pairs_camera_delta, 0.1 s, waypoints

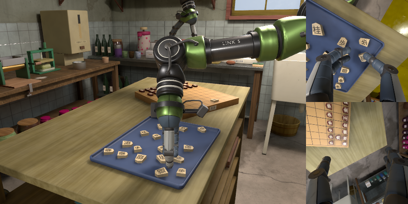R 147 -309 1250, -20 87 45, -70 -45 56, 126, tips 0 -75 146, 12 74 147, -12 74 147. L 41 128 594, 3 95 32, -10 33 -94, 30, tips 0 24 145, 12 -23 147, -12 -24 147. Base. Camera 349, -1 -95 -31

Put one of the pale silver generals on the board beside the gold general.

R: position x=+1 y=+0 z=+1 | L: position x=-9 y=+6 z=-16 rotation rx=-0.4 ry=-2.0 rz=-0.4 grip=+1 thumb thumb_x=+0 thumb_y=-1 thumb_z=+0 index index_x=+0 index_y=+0 index_z=+0 middle middle_x=+0 middle_y=+1 middle_z=+0 | base forward=+0 left=+0 turn_left=+0.0
